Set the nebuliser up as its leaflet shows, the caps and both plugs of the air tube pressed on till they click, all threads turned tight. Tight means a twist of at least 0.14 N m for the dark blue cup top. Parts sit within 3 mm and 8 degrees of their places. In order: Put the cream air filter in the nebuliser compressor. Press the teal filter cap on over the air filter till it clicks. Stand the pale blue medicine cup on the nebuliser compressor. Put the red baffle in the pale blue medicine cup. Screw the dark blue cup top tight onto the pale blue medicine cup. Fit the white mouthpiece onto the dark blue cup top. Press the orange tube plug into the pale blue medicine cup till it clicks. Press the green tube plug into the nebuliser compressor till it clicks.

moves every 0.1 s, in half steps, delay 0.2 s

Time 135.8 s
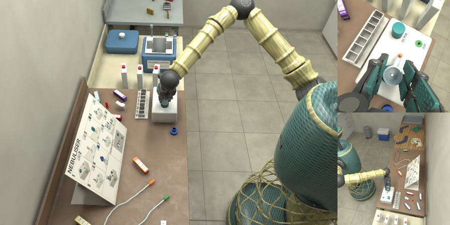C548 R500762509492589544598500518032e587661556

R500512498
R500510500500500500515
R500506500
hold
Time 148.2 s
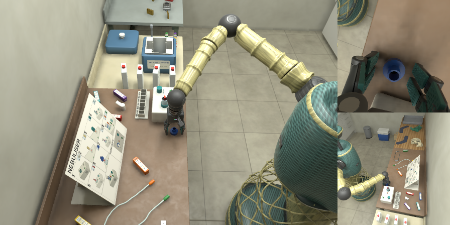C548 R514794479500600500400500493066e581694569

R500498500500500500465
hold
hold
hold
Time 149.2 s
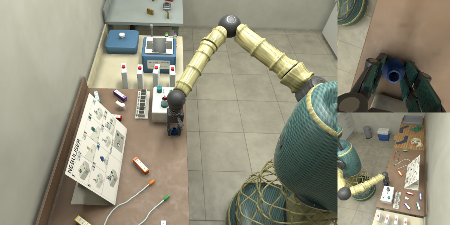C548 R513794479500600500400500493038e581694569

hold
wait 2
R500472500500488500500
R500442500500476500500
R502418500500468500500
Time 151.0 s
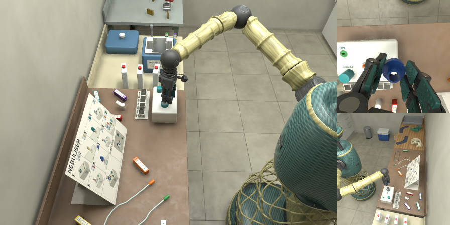C548 R503751501500600500478500402038e595687580

R492526518500468500500
R496518504502484500500
hold
hold
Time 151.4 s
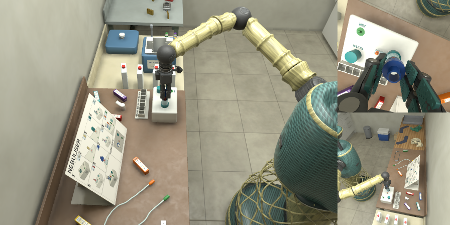C548 R500754508500600500511500401038e595691581

hold
R500518500
R500532500
R500528500
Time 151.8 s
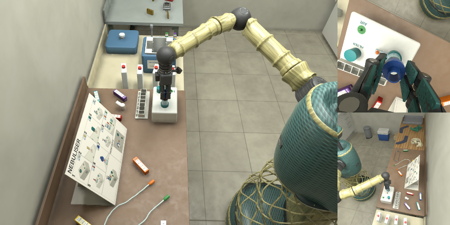C548 R500755508500600500511500401038e595691581

R500516498
R502514498
R500516498
R500516500
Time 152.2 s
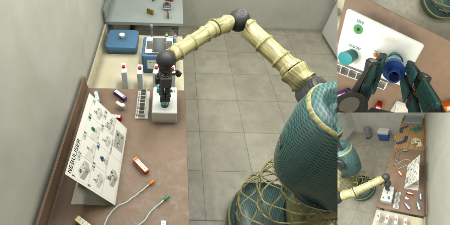C548 R500760508500600500511500401038e595693582

hold
hold
R500506502
R500496500
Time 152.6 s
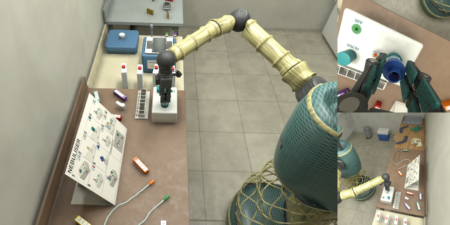C548 R500760508500600499511499401038e595693582

R500496500
R500496498
R500500498
R500506498
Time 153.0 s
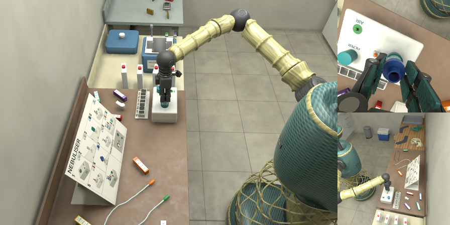C548 R500760508500600500511500401038e595692582

R500510498
R500508498
R500504500
hold
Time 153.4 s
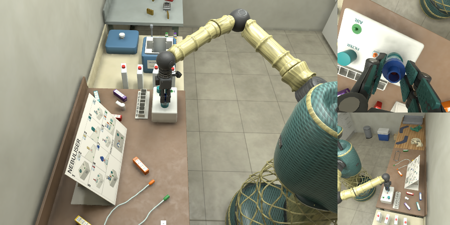C548 R500761508500600500511500401038e595693582

hold
R500506498
R500510498500506500500e498510502
R500510498500542500500e500506502
R500510500498580500500
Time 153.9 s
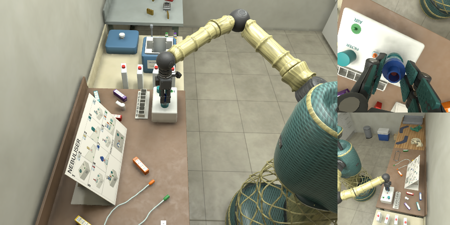C548 R500762508500600500511500401038e595693582

R500510500498598500500
R500510498498604500500
R500510498498606498500
R500510498498606498500
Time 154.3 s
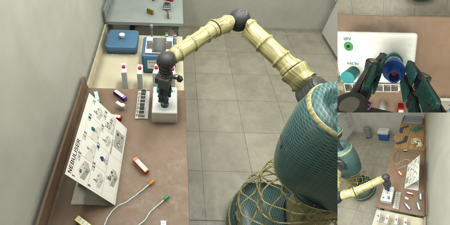C548 R500762508500600500453500412038e595691581

R500510498498606500500e502490498
R500510498498604500500e502492498
R500508500498604500500e500490496
R500508500498606498500
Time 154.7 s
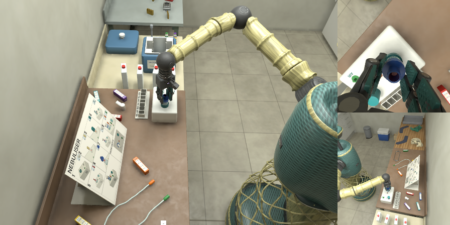C548 R500762508500600501404500471038e595687580

R500508498498606500500
R500508498498606500500
R498508498498606500500
R498508498498606498500
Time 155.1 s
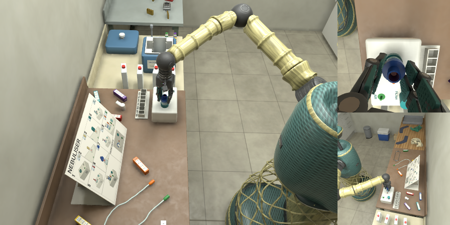C548 R500762508500600500412500548038e596683578

R498508498498606500500
R500508498498606500500e502482492
R498508498498604500500e500484492
R498508498498600500500e500482490
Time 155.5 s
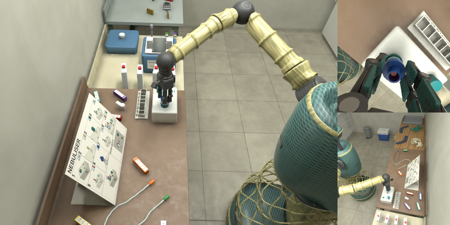C548 R500762508500600500474499596038e596677576

R498506498498566500500
R498506500498526500500
hold
hold
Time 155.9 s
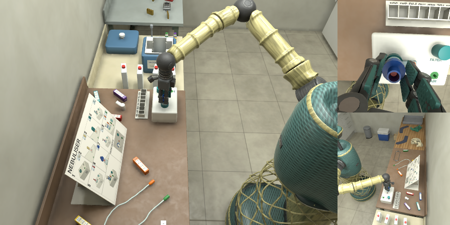C548 R500762508500600501531499595038e596674574

R500504498
R500500498498500500512
hold
hold
R500500500
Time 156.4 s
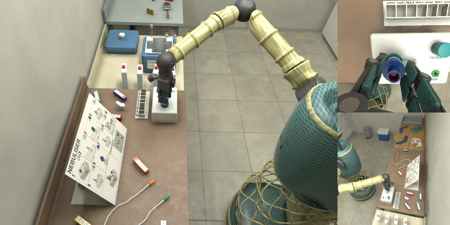C548 R500762508500600501532499595043e596674574

R500500500500492502500
R500500500500456502500
R500500500500418500500
R500498500500402500500
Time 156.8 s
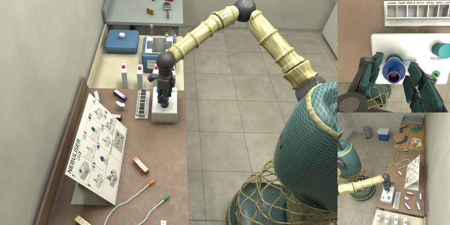C548 R500762508500600500525500597050e596675575

R500500500500400500500
R500500498500398500500
R500500498502398502500
R500500500502398502500
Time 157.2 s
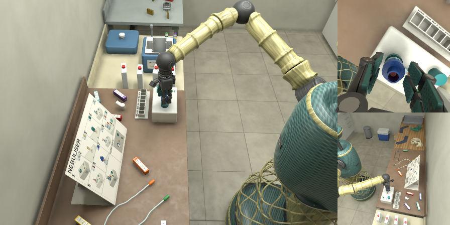C548 R500762508500600500453500589050e596680577

R500498500500398500500
R500500500500398500500
R500502498500398500500e498526510
R500500498502398500500
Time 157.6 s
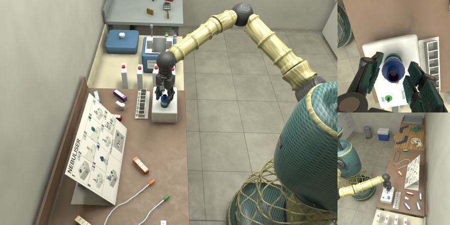C548 R500762508500600500405500530050e595685579

R500500500502398502500
R500498500500398502500
R502498498500398500500
R500500498502408500500
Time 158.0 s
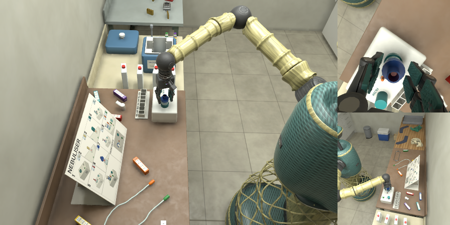C548 R500762508500600500411500454050e595689581

R500500498500428500500
R500500500500450500500
R500500500500476500500e500510504
hold
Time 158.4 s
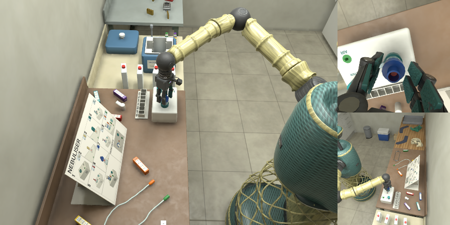C548 R500762508500600500455500411051e595691581

hold
R502498498500500500485
hold
R500500500
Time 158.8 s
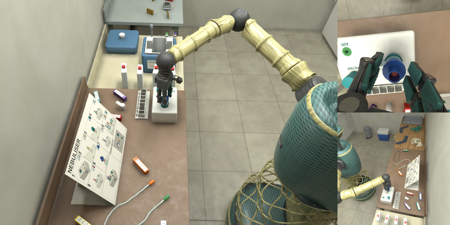C548 R500762508500600500460500408051e595692581

hold
R500502500
R500508498502500500495
R500512498502516500500
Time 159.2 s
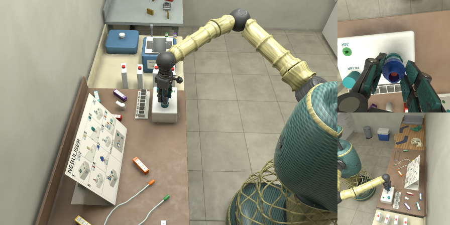C548 R500762508500600499461500408039e595692582

R500512500500554500500
R500512500498584500500
R500512500498594498500
R500512500500596498500e500492496
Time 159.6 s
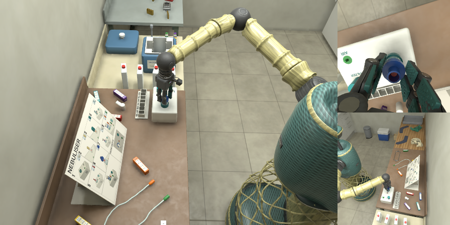C548 R500762508500600500431500428039e595690581

R500512500500596498500e500492496
R500512500498596500500e500490496
R500512500498598500500e500488496
R500512498498598498500e500486494
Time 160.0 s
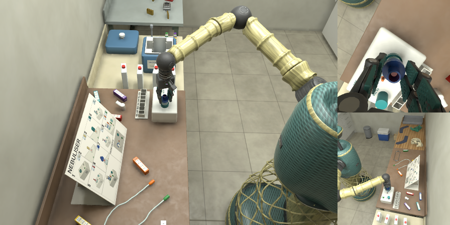C548 R500762508500600500400500491039e595687580

R500510498498596498500e498486492
R500510498500596498500e500486494
R500510500498598498500
R500510498498598498500
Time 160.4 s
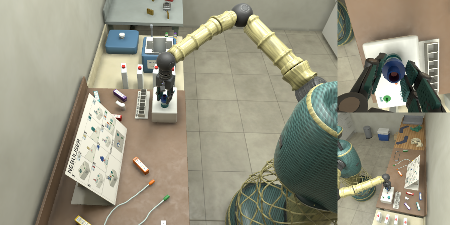C548 R500762508500600500420499560039e595683578

R500510498498596498500
R500510498498596498500
R500510498498598498500
R500510500498582500500
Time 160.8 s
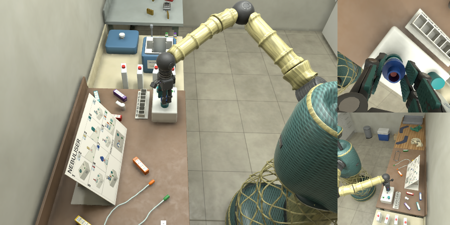C548 R500762508500600500480500598039e596678576

R500508500498546500500
hold
R500508498
hold
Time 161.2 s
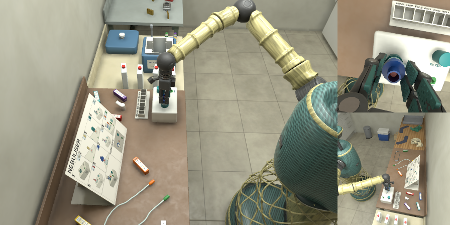C548 R500763508500600500516500599039e596675575

R500506498500500498500
R500502498500486498500
R500500498500476500514
hold
R500500500500496500500
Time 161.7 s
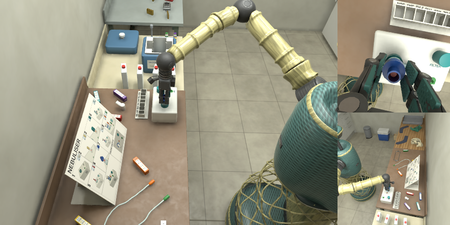C548 R500763508500600500509500600040e596676575

hold
hold
hold
R500470498500502500500e504496500
R494442500500506500500
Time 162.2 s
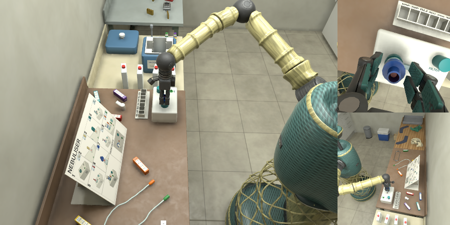C548 R500763508500600500504500600054e596676575

R472432504500512500500
R446442508500518500500
R422482512500518500500
R412522516500518500500
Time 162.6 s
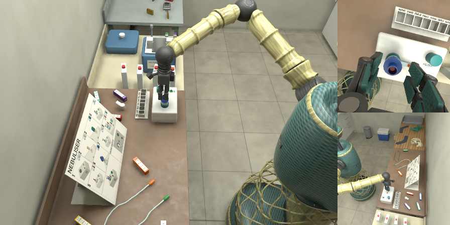C548 R496751509500600500511500599054e595672572

R410546520500516500500
R412550518500514500500
R412550516502514502500
R412550516502514502500
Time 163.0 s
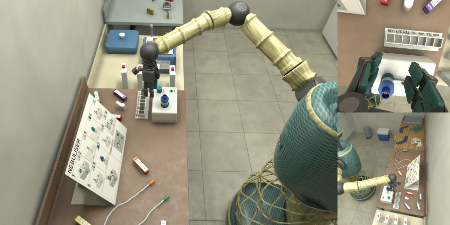C548 R477756513501600499524500597053e582678563

R412552516500516502500
R412552516500516502500
R414554516502514502500
R420552514502512502500
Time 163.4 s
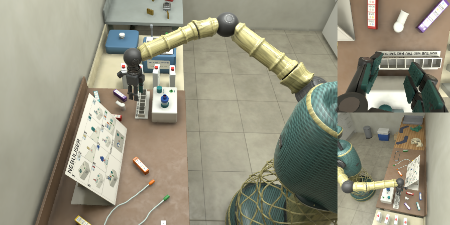C548 R458766517501600499535500594054e569688551

R440546510500510502500
R464536508500508502500
R484520506
hold
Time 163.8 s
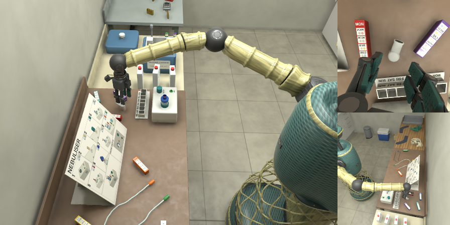C548 R443777520501600499543500590054e559700540

R500500498502500502500
hold
R500504500
R502522498
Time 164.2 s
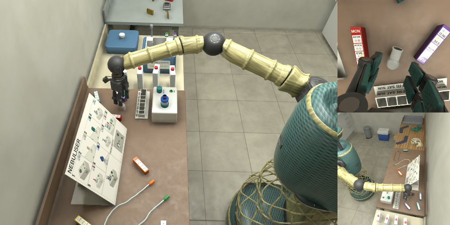C548 R442778520500600500544500590054e559700540

R502544496
R502554496
R502552498500498500500
R502542498
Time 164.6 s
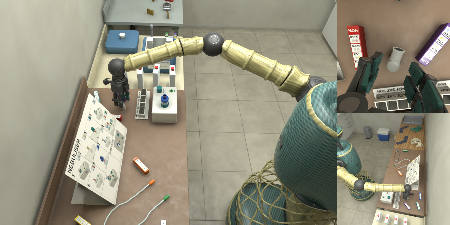C548 R442785520500600500544500590053e558704540

R500530500
R500516500
hold
hold
